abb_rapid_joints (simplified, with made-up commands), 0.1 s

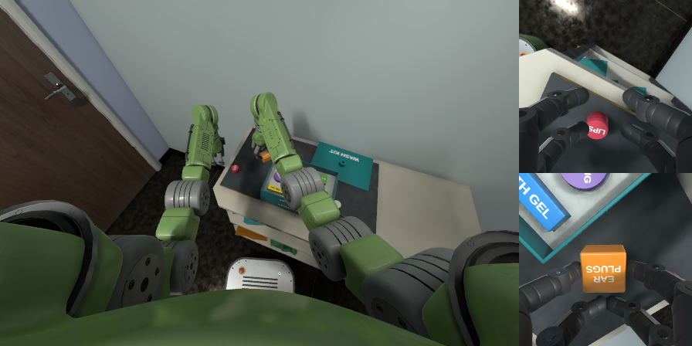R joints -23 35 29 41 131 133 29, 605 23 157, 0 -1 -100, -58 82 0, 34, tips 19 -26 146, 18 24 146, -18 6 145, -18 -5 145. L joints 4 10 57 33 136 125 -38, 587 237 115, 0 0 -100, 99 17 0, 30, tips 18 23 146, 18 -23 146, -18 -24 147, -18 23 146. Torso joints 760. Base. Camera 104 6 792, 52 4 -85, 7 -100 0
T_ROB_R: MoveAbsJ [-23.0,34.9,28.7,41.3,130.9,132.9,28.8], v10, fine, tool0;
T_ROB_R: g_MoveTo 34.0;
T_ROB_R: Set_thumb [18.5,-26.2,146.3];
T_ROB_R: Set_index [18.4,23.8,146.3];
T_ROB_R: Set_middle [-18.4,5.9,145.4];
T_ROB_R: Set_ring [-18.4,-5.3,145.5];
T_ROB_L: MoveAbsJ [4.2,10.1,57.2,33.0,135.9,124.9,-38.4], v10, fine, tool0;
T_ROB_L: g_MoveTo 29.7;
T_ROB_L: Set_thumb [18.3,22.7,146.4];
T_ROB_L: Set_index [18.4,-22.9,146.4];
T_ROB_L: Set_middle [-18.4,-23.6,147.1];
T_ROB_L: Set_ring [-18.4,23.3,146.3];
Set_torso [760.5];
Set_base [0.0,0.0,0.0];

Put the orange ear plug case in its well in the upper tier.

T_ROB_R: MoveAbsJ [-20.1,33.3,30.0,44.5,127.6,137.3,40.9], v150, fine, tool0;
T_ROB_R: g_MoveTo 19.1;
T_ROB_R: Set_thumb [18.5,-17.5,144.3];
T_ROB_R: Set_index [18.4,11.4,142.5];
T_ROB_R: Set_middle [-18.4,-4.7,140.1];
T_ROB_R: Set_ring [-18.4,6.1,140.3];
T_ROB_L: g_MoveTo 29.8;
T_ROB_L: Set_thumb [18.2,23.1,146.4];
T_ROB_L: Set_index [18.4,-23.7,146.6];
T_ROB_L: Set_middle [-18.4,-23.5,147.1];
T_ROB_L: Set_ring [-18.4,24.0,146.4];
Set_base [0.1,0.1,0.0];
